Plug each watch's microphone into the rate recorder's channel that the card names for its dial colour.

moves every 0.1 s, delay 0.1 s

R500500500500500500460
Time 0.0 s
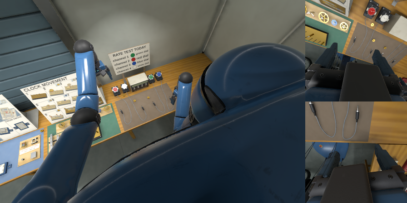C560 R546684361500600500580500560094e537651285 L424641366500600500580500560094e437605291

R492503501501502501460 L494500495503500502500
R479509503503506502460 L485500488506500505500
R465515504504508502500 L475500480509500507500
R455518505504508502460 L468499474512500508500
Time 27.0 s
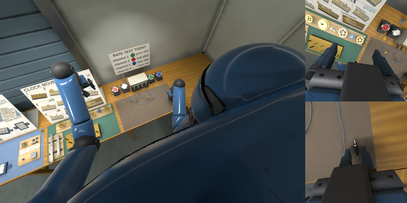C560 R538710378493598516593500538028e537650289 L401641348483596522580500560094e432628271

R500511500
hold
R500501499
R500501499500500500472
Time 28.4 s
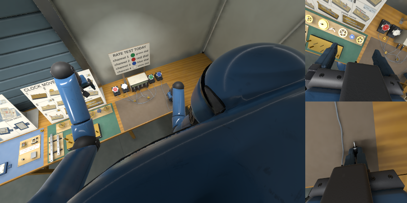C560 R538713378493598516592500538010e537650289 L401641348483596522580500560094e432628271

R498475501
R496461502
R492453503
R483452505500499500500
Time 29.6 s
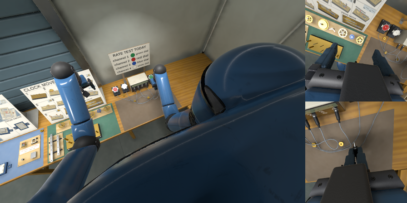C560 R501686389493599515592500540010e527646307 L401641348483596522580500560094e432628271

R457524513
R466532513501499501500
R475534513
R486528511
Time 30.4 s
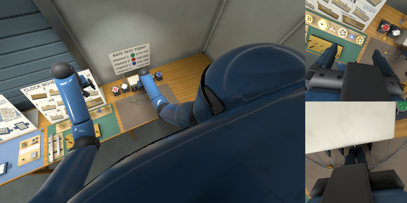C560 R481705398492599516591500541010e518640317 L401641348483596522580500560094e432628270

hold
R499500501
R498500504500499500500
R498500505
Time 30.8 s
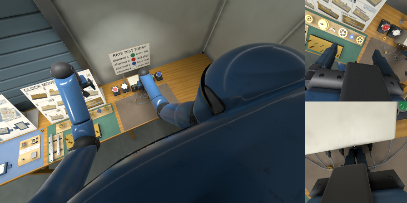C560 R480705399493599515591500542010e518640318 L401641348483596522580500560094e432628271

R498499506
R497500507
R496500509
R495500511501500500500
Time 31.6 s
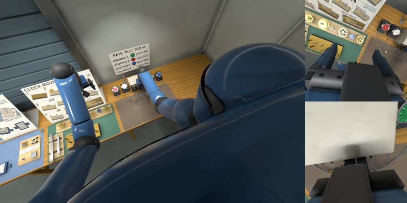C560 R478705404493599514591500542010e515636324 L401641348483596522580500560094e431628271

R501500498
R501499497
hold
hold
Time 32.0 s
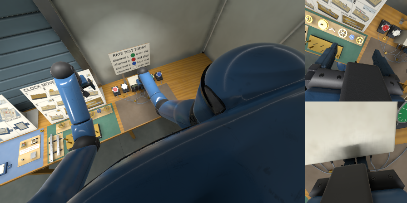C560 R479705402493598516591500542010e517638320 L402641347483596522580500560094e432628270

hold
R500500499500500500518
R500500500
hold
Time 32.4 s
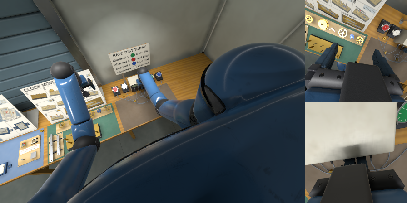C560 R479705403493598516591500542010e516637321 L401641348483596522580500560094e432628271

hold
hold
hold
hold
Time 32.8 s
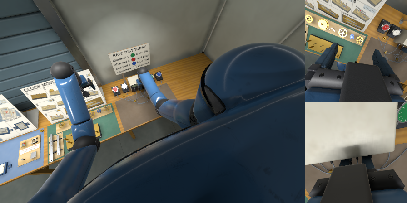C560 R479705403493598516591500542028e516637321 L401641348483596522580500560094e432628270

hold
R501485496
R504472490500500500540
R511470476500500500540
R517473463500500500540
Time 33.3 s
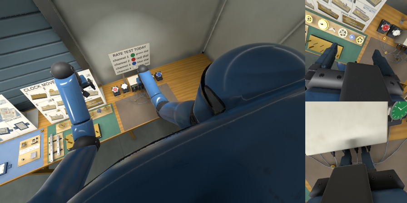C560 R481696397493598516591500542028e519641315 L402641347483596522580500560094e432628270

R520477457500500500540
R519481458499500500540
R515487466499500499540
R510492477499500499533
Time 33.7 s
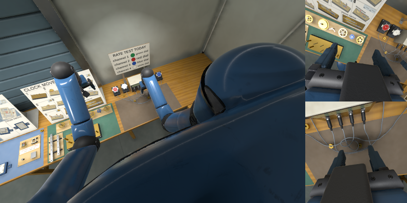C560 R489687381493598517591500542068e526647301 L401641348483596522580500560094e432628271

R505496489
R502499497
hold
hold
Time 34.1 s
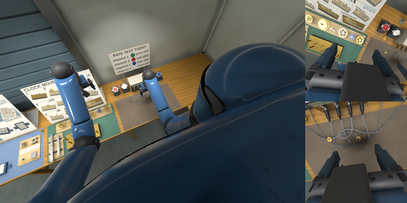C560 R490686378493599516591500542094e527648298 L401641348483596522580500560094e432628270

hold
hold
hold
hold
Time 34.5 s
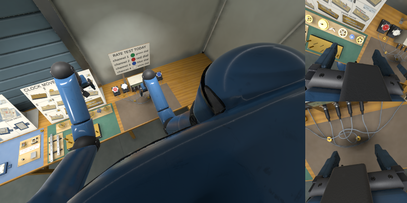C560 R490686378493599516591500542094e527648298 L401641348483596522580500560094e432628271

hold
hold
hold
hold
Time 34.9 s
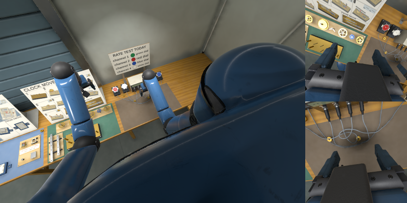C560 R490686378493599516591500542094e527648298 L401641348483596522580500560094e432628270

hold
hold
hold
hold
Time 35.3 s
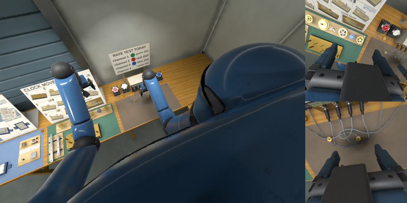C560 R490686378493599516591500542094e527648298 L401641348483596522580500560094e432628271

done
